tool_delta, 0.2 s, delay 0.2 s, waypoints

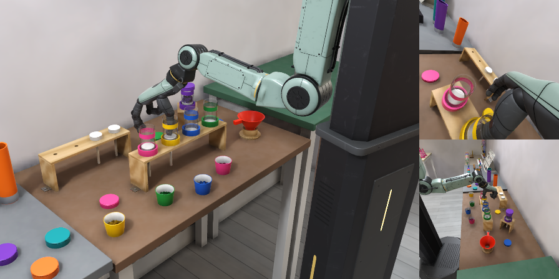R -158 591 1192, 1 100 -1, -95 2 30, 72, tips 20 9 148, 31 100 150, 8 101 150, -13 48 80. Camera 733, 1 47 89, 100 -2 0

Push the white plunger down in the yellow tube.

R500498496498500500495t499505500i500500500m500500500r500500499
